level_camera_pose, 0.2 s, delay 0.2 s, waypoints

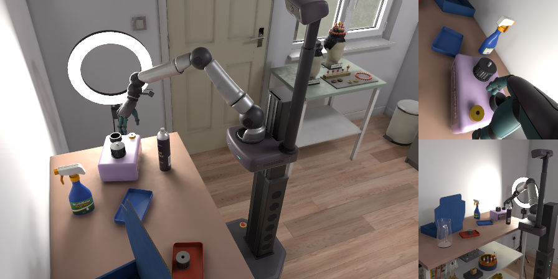R -368 949 1377, 5 100 -3, -52 0 -85, 83, tips 15 -2 125, 24 96 125, 6 95 125, -10 40 66, -21 39 59. Base. Camera 2120, 1 59 81, 100 -2 0
R408737594505600497448500415083t500500500i500500500m500500500r500500500l500500500 B500500500

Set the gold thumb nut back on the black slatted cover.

R408740595500600500455500411083r500501499 B499500500
